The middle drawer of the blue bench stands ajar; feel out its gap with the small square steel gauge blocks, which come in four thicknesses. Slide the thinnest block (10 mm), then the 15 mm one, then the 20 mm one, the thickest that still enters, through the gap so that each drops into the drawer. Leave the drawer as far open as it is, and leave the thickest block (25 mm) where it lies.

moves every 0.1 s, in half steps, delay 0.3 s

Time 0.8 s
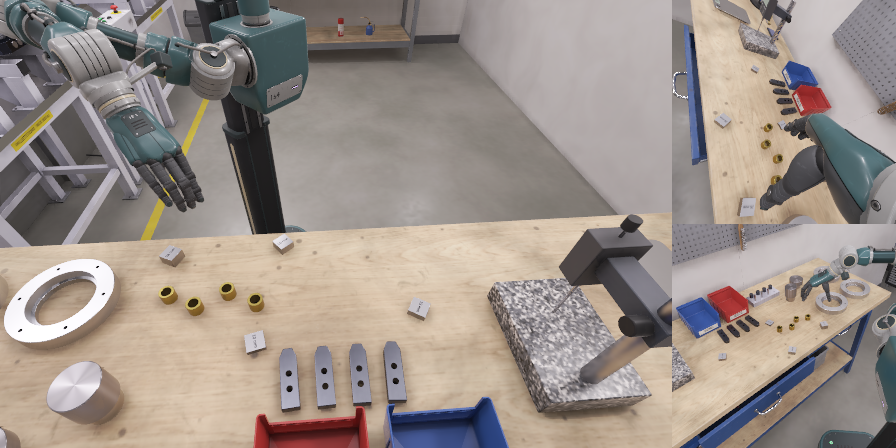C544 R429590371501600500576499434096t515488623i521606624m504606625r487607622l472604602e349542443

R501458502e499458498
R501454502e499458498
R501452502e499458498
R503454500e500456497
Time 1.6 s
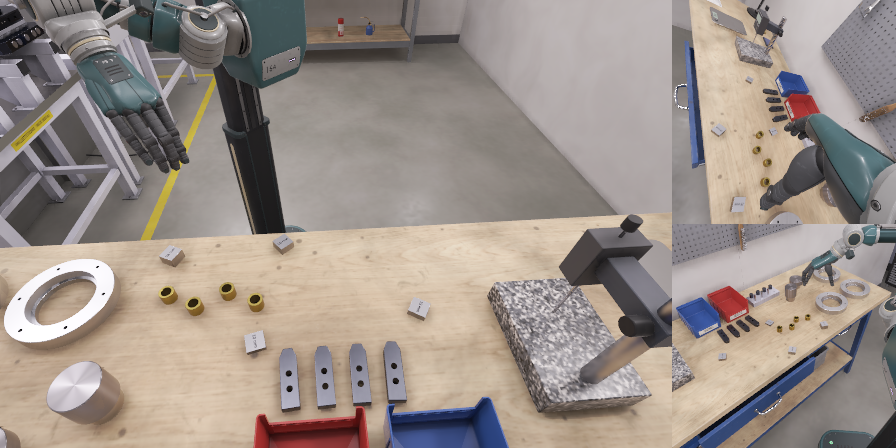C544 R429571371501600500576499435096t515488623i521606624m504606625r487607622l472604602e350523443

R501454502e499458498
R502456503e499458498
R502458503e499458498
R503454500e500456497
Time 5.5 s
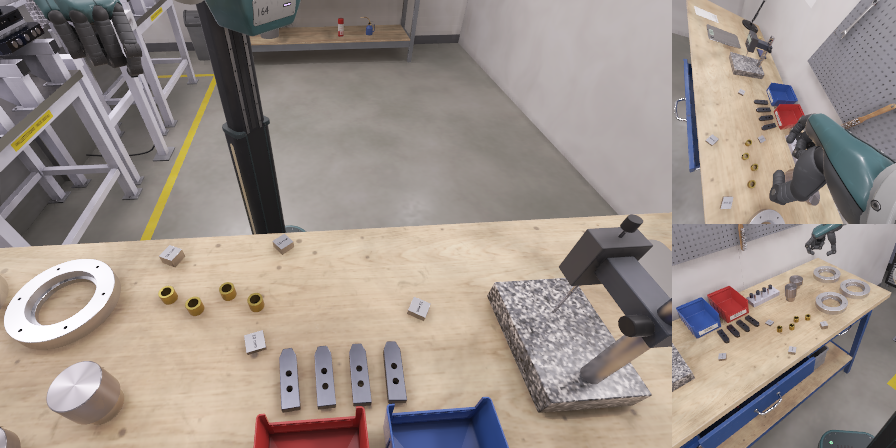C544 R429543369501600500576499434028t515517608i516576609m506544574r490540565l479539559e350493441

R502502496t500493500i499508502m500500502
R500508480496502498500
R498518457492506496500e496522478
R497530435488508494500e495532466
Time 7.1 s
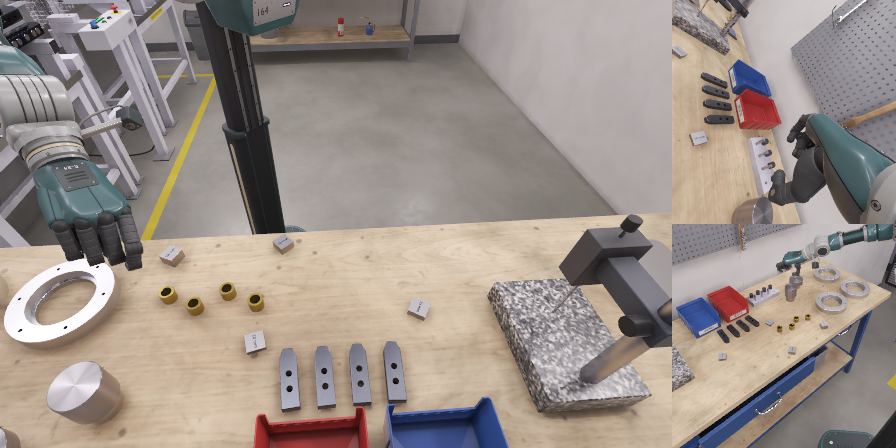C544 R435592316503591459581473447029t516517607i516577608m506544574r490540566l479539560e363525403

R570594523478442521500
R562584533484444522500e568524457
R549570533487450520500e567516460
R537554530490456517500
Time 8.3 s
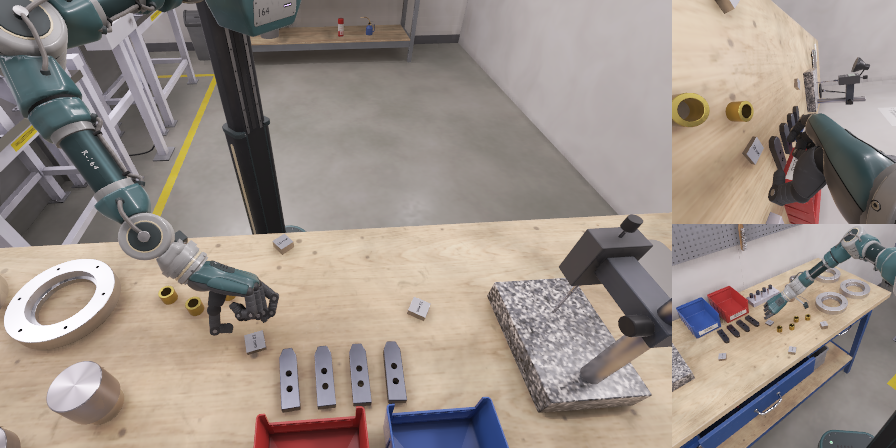C544 R463633321520579442595500532029t516517607i516577608m506544574r490540566l479539560e391536383

R497510500
R492526496500502500500
R488540494
R488542494500504500500
R488538494
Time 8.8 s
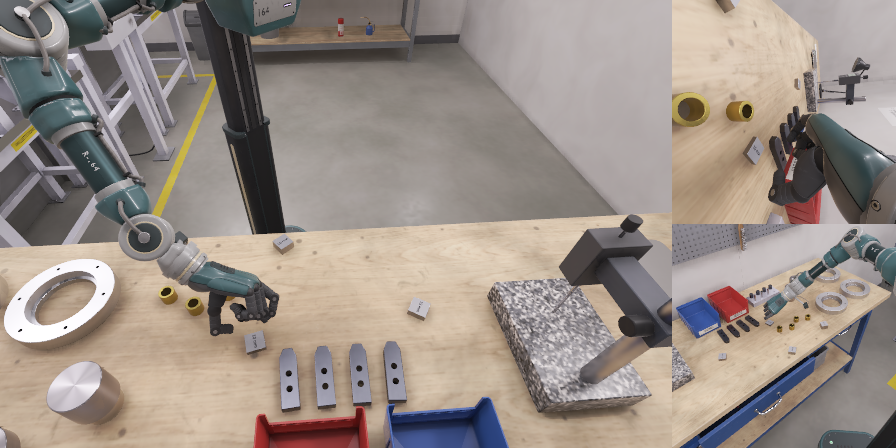C544 R462635321520579442595500532029t516517607i516577608m506544574r490540566l479539560e392538383

R492528496498502501500
R494514499
hold
hold
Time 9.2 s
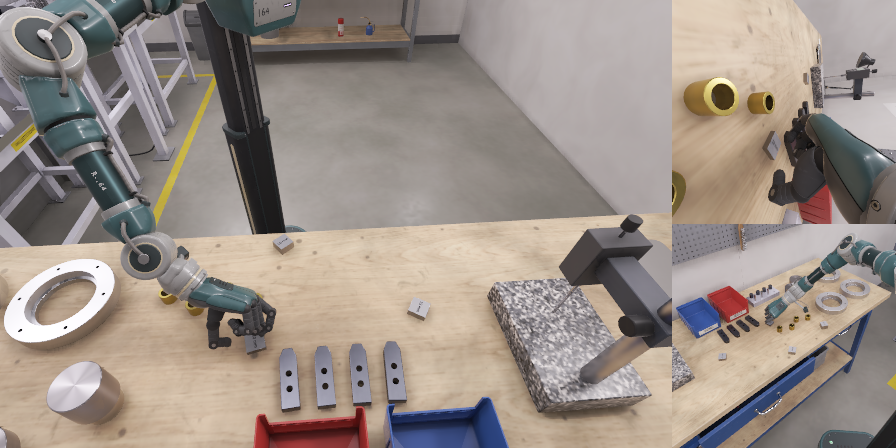C544 R460644319519579442595500530029t516517607i516577608m506544574r490540566l479539560e395544382

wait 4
R499498506
hold
hold
hold
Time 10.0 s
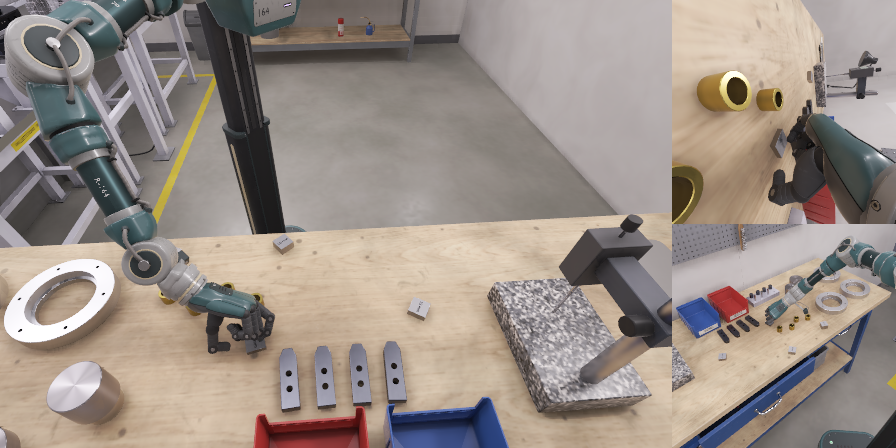C544 R460645318518579441595500530029t516517607i516577608m506544574r490540566l479539560e396545382

R500500503
R500504503
R500508503
R500508503
R500496503
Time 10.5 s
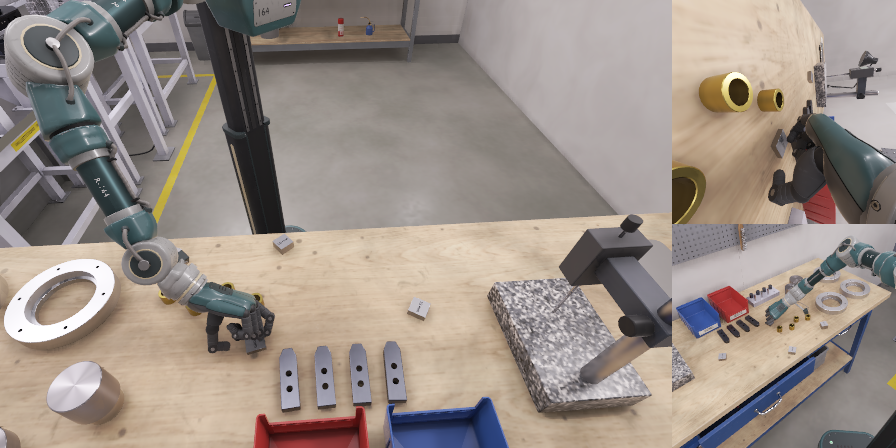C544 R459646319518579441595500530029t516517607i516577608m506544574r490540566l479539560e396545382

R498496504i500501501
hold
hold
hold
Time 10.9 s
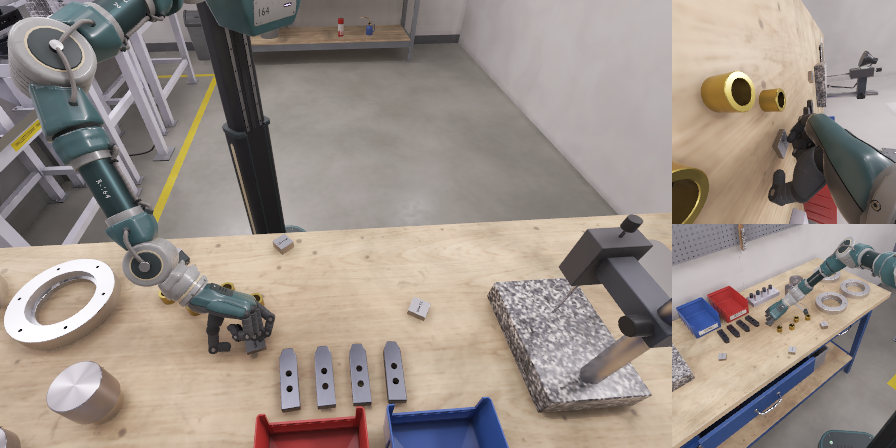C544 R459646319518579441595500530029t516517607i516577607m506544574r490540566l479539560e396545382

hold
Rt500504500i500496500
Rt500505500i500495500
Ri501495500
Rt501503500i501495500
Ri501495500
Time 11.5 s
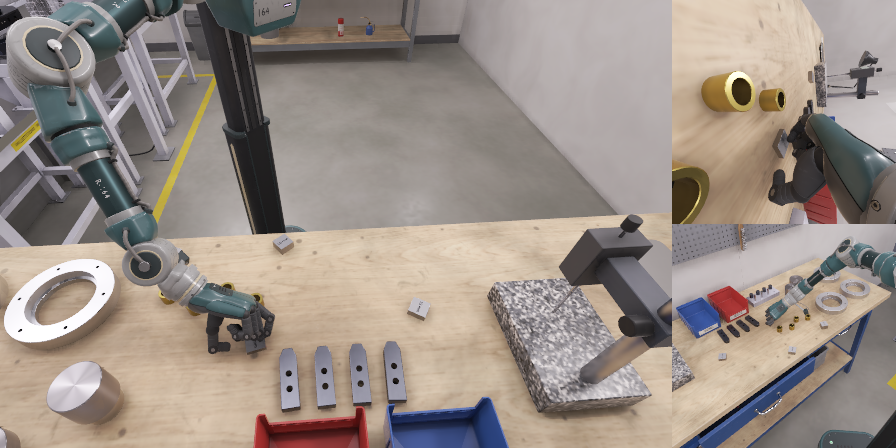C544 R459646319518579441595500530026t516519607i516575608m506544574r490540566l479539560e396545382

Ri500495500
Rt500501499i500495500
Rt500504499i500495500
Rt500504500i500495500
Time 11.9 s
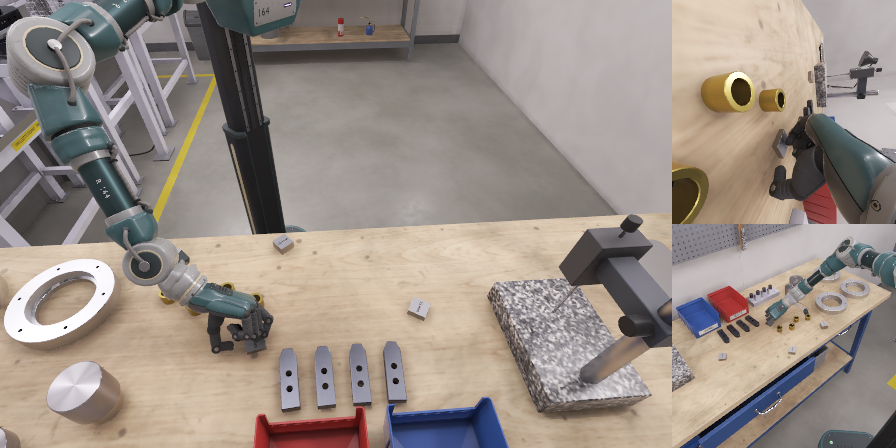C544 R459646319518579441595500530019t517523607i517569607m506544574r490540566l479539560e396545382

Rt501504500i501495500
Rt501503500i501495500
Rt500503500i500495500
Rt500503500i500495500
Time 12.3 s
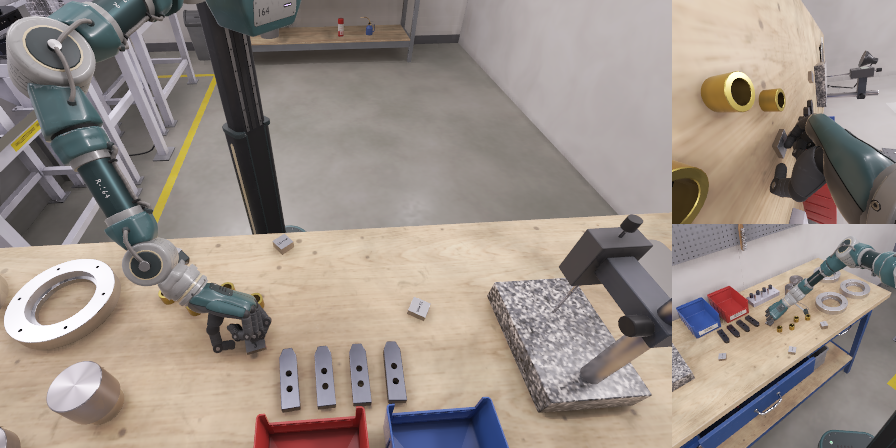C544 R459646319518579441595500530012t517526606i518564608m506543574r490540566l479539560e396545382

Rt500504500i500495500
Rt500504500i500495500
Rt500504500i500495500
Rt500504500i501496500
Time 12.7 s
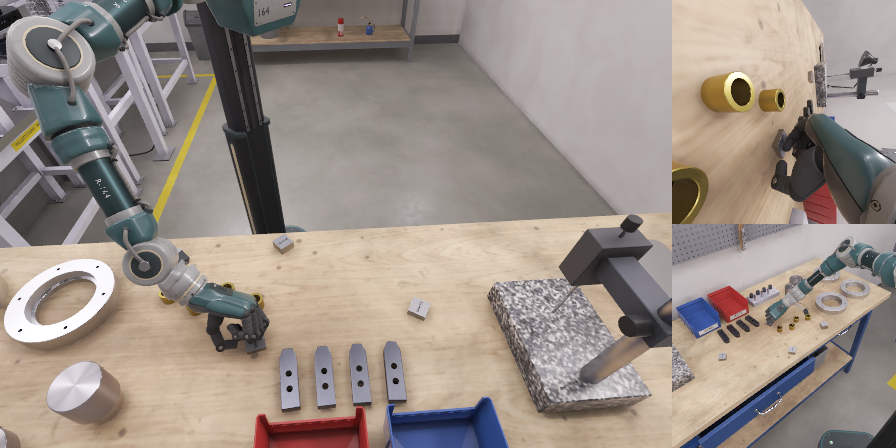C544 R459646319518579441595500530005t517530606i518558608m506543574r490540566l479539560e396545382

Rt500504500i500496500
Rt500504500
Rt500503500
Rt500504500
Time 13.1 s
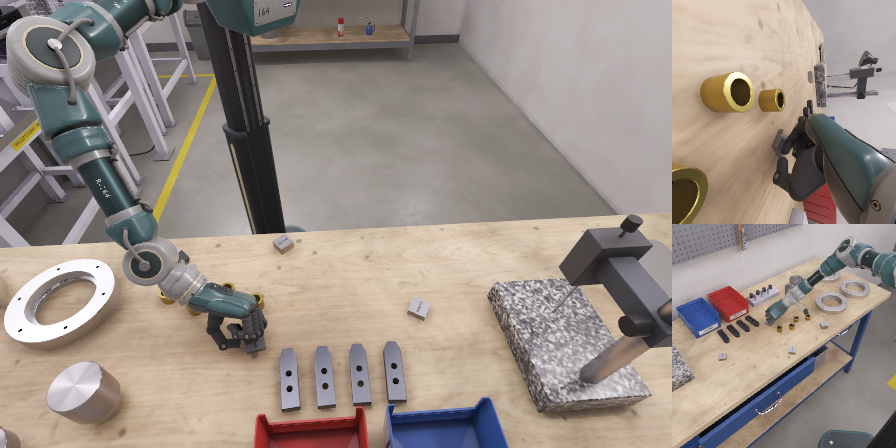C544 R459646319518579441595500530000t518535606i519553607m506543574r490540566l479539560e396545382

Rt500505500
Rt500502499i500500501
Rt500502498i500497499m500500498r500500498l500500498
R501500502m500500497r500500497
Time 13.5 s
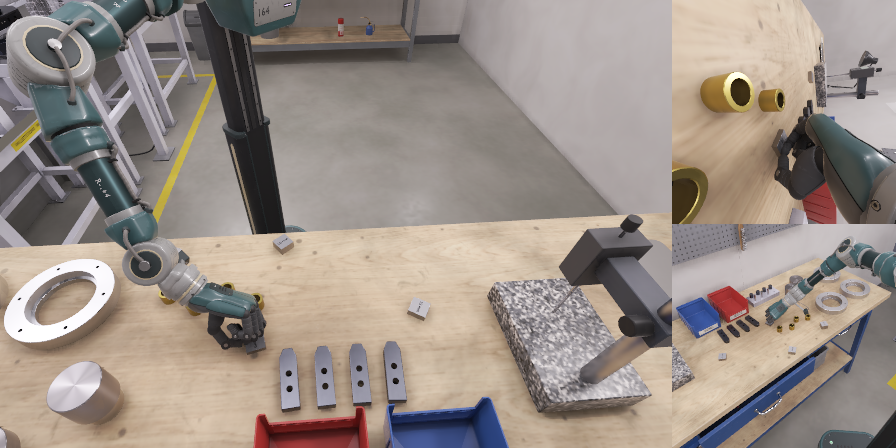C544 R459646319518579441595500530000t517539607i519551608m506543574r490540566l479539560e396545382

R501498502i501497499m500500497r500500497l501500497
R500494503m500500497r500500497l501501498
R500490503i500499499
R502486506t500495501i499507500m500500501r500501500l500500501
R503488508t499485502i498519501m500500502r500500502
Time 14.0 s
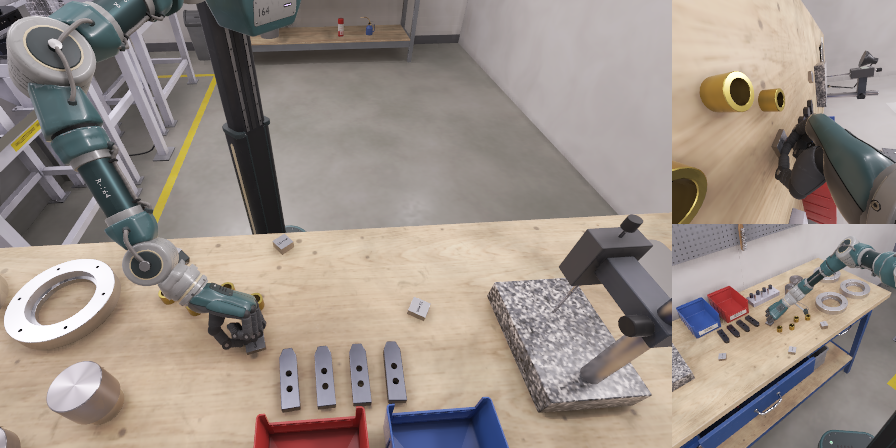C544 R459646319518579441595500530000t517539606i520551608m506544571r490540563l479539557e396545382

R506492508t499480501i497524500m500500502r500501503l500500502
R506494508t499484500m500500502r500500502l500500502
R506496508t499491499m500500503r500500502
R504496509
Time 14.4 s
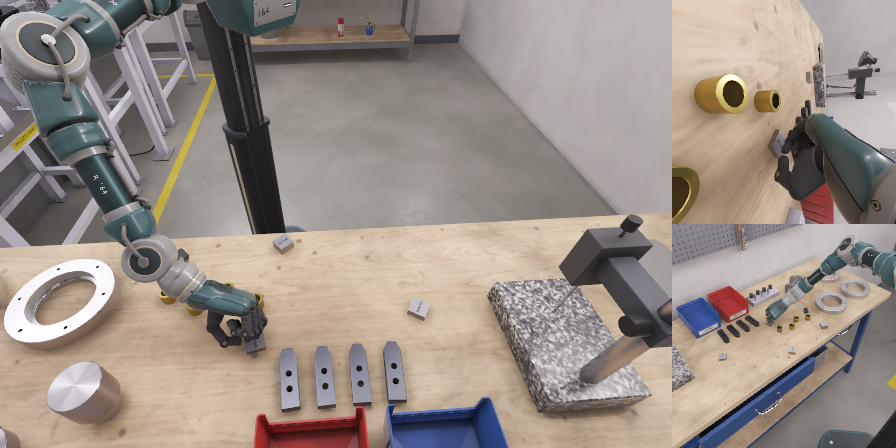C544 R460644319518579441595500530009t517530608i518564608m506543571r490540563l479539557e395543382

R506498511
R506496511
R506496508
R506496508
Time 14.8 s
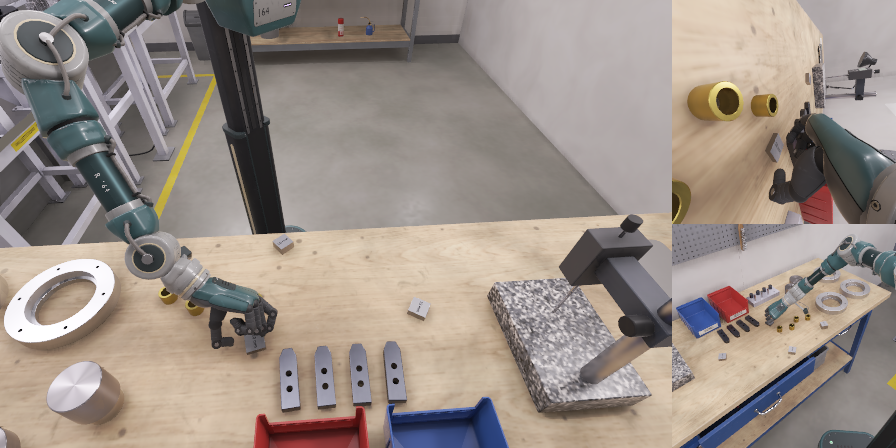C544 R461643320518579441595500530027t516518607i516576607m506543574r490540566l479539559e394543383

R507498510
R504498509
hold
hold
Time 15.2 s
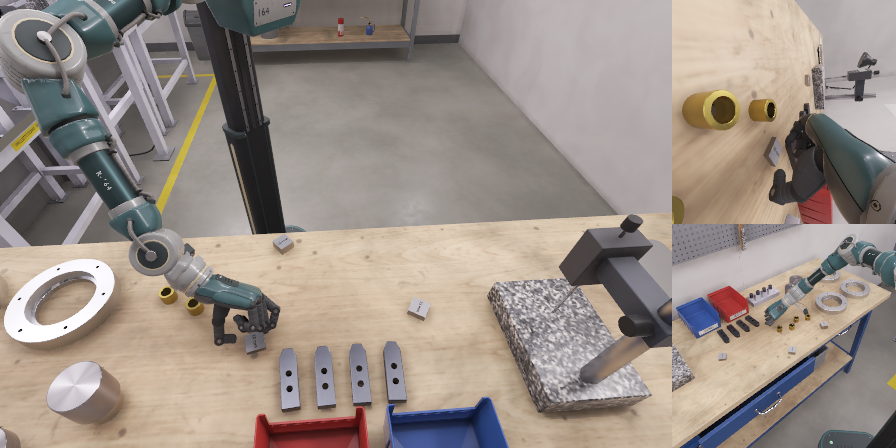C544 R463643322518579441595500530028t516517607i516576607m506543574r490540566l479539559e394543383

hold
R500500503
R500504503
R501506504499498498500
R499508506
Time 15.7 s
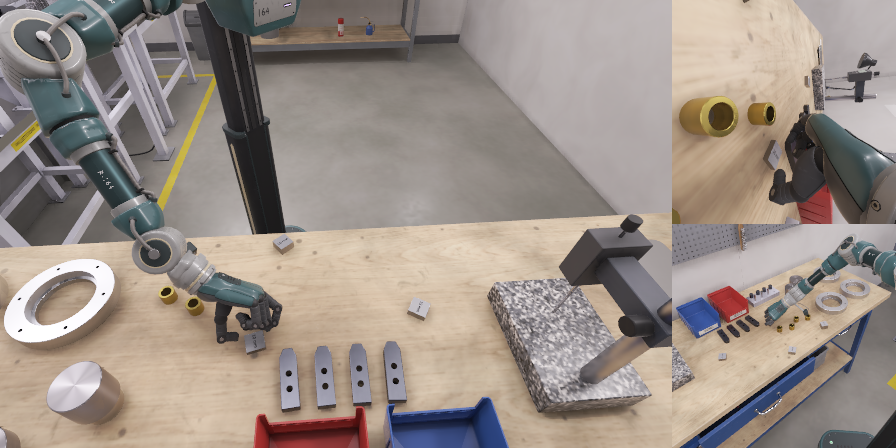C544 R463643322518579441595500530028t516517607i516576607m506543574r490540566l479539559e394543383

R498510504
R500510503
R500508503
R501508504
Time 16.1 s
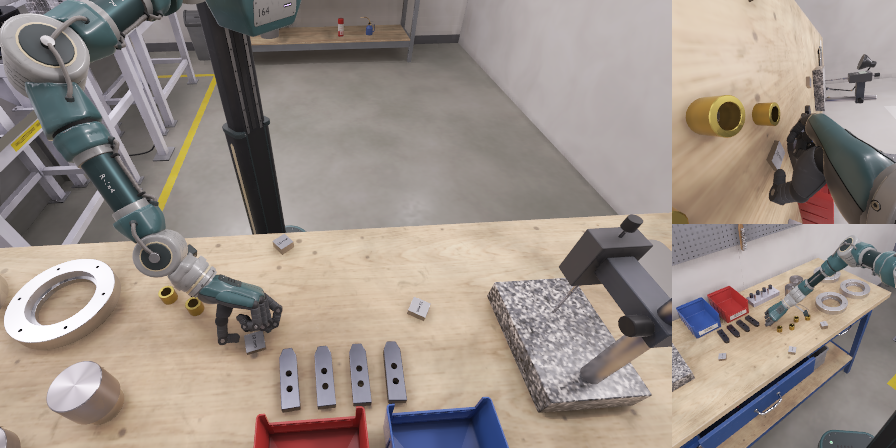C544 R463645322519579441595500531028t516517607i516576607m506543574r490540566l479539559e394545383

R499508506
R498508504
R500506503
R500504503
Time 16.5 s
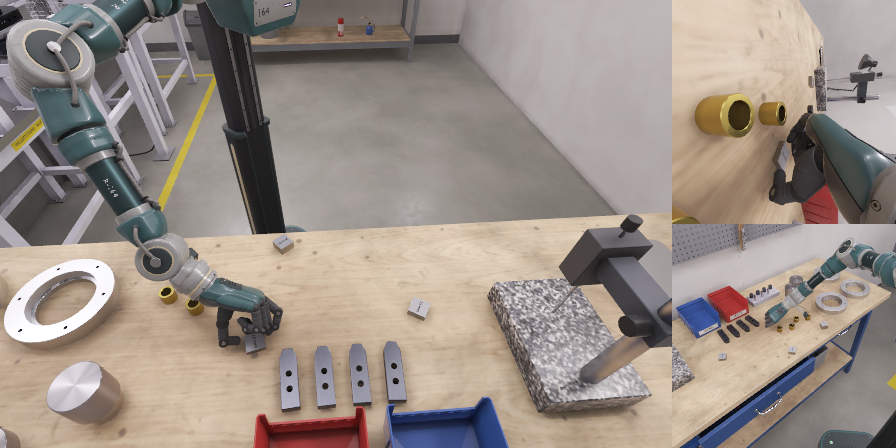C544 R463648322519579441595500531028t516517607i516576607m506543574r490540566l479539559e395547383

R500504503
R500506503
R500498503
Rt501500500
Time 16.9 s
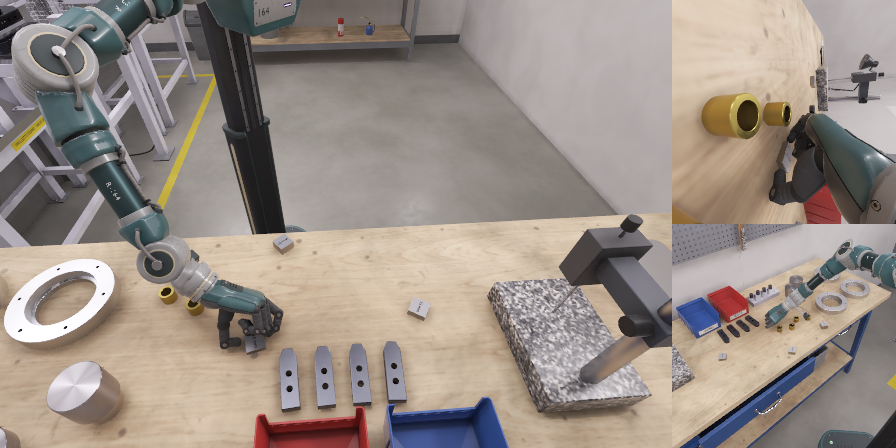C544 R463649322519578441595500531028t515517607i516576607m506543574r490540566l479539559e396548383

R500498503
hold
hold
hold
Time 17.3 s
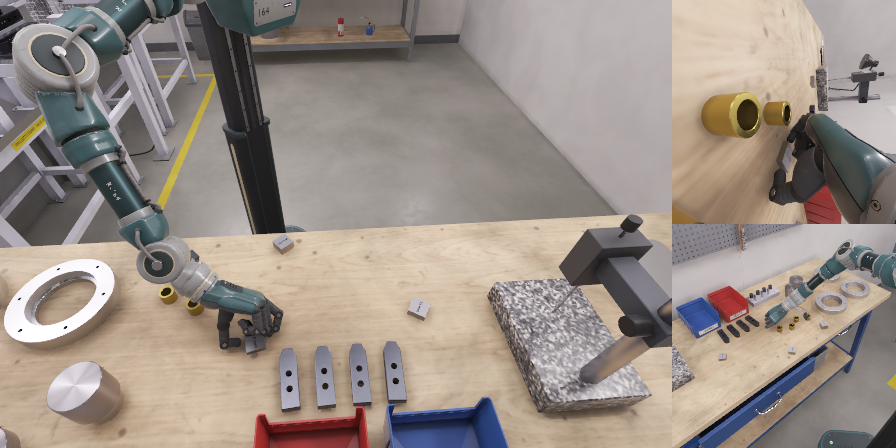C544 R463649322519579441595500531028t515517607i516576607m506543574r490540566l479539559e396547383

Rt501505500i500495501
hold
Ri501495500
Rt501502500i501495500
Ri501495500
Rt500499500i500499500
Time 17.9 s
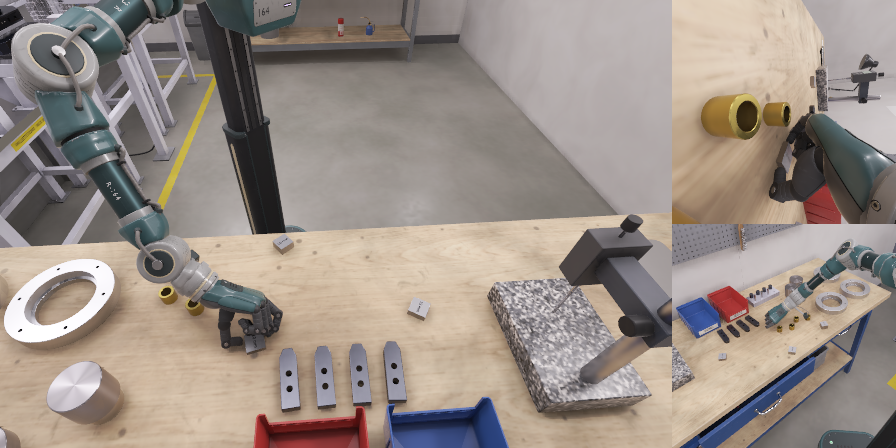C544 R463649322519579441595500531022t516522607i516573608m506543574r490540566l479539559e396547383

Rt500503499i501495498m500500499r500500499l500500499
Rt500510497i502489495m500500497r500500497l500500497
Rt501513496i502487494l501500497
Rt500508498i501492497m500500497r500500497
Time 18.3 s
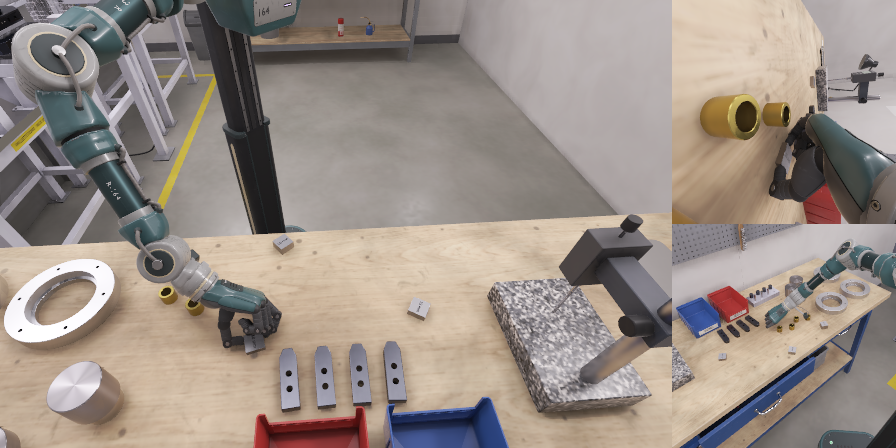C544 R463649322519579441595500531020t517522607i517570608m506543574r490540566l479539559e396547383

Rt501507498i501492498m500500497r500500497l501501498
Rm500500497l500500498
Rm500500497r499500497l500500498
Rt501509497i502490496m500500497l500500498
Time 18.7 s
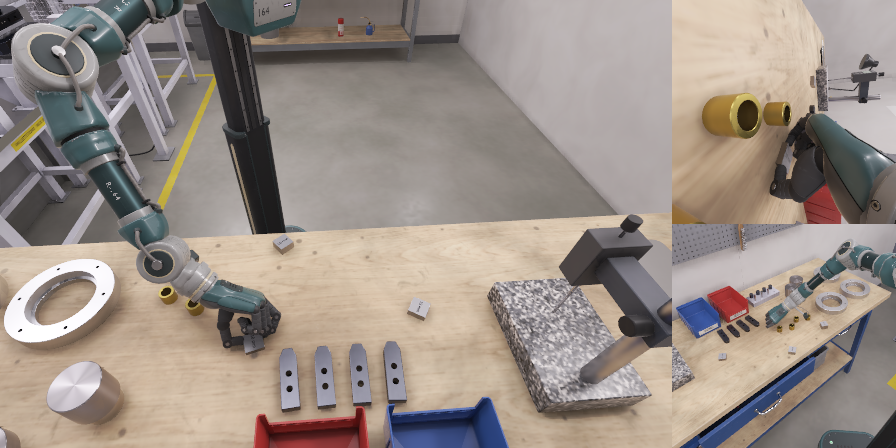C544 R463649322519579441595500531018t516523606i517569607m506544570r491540562l479540556e396547383

Rt501511496i502488495m500500497r500501497l500501498
R500494503500504497500t501513495i502486494m500500497l500501498
R500486503502508489500t501515495i503484493m500500497r500501498
R500474503503514480500t500511496i502488495m500501498l500501499
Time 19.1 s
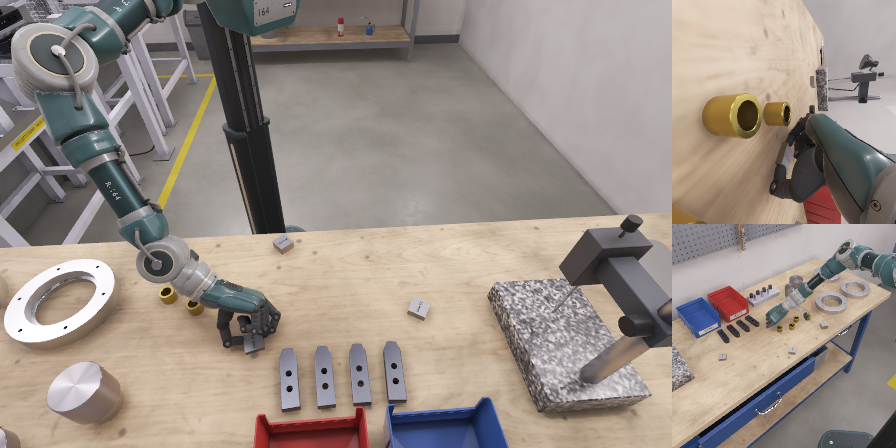C544 R463649322519579441595500531018t517523606i517569608m506544566r490540559l479540553e396547383

R498464504504518475500t500507498i501491497m500501498r499501499l500501499
R498458504505520469500m500501499
R500456503506522468500t500509497i502490496r500501499
R500458503505524469500t500511496i502488495r500501499
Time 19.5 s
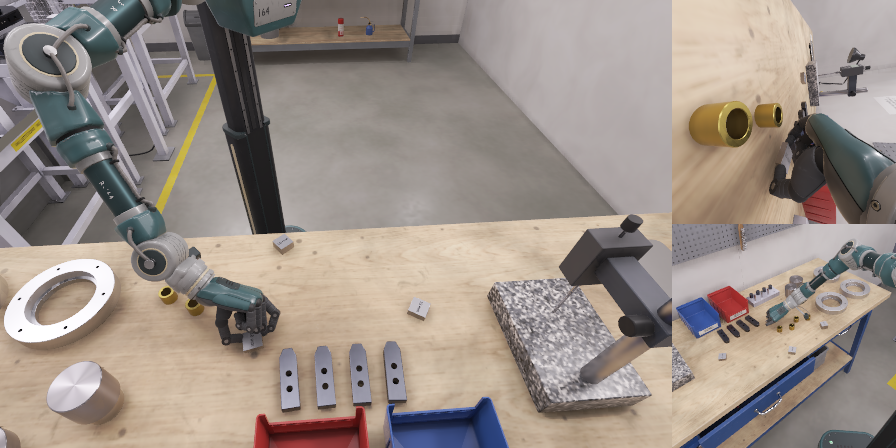C544 R463644322523578441597487522018t517523607i517569608m506544563r490542557l478541551e391548385

R501460504505522469500t501513495i503487494
R502464509505522469500t501514494i503485493
R505468516506522468500t501516494i503483492
R507476530506522468500t501517493
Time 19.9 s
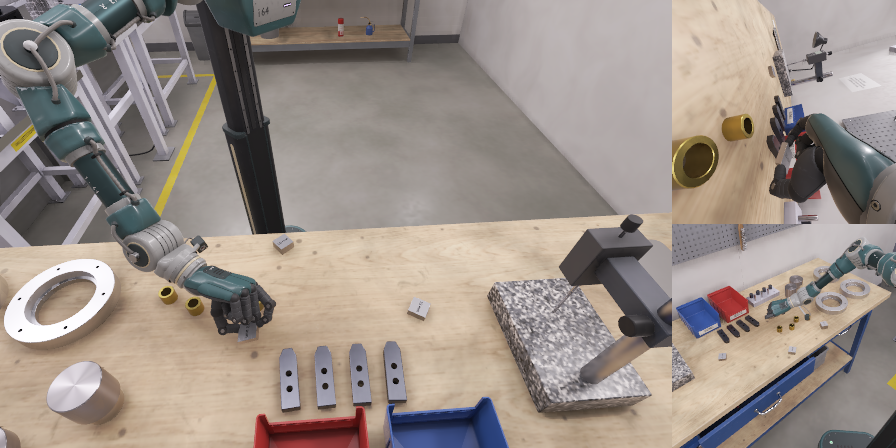C544 R462636322531574440593464505018t517523607i517569608m506545563r490543556l478542551e385547388

R509486543505522469500
R515494554505522469500
R517496560506522468500
R517500562506524468500
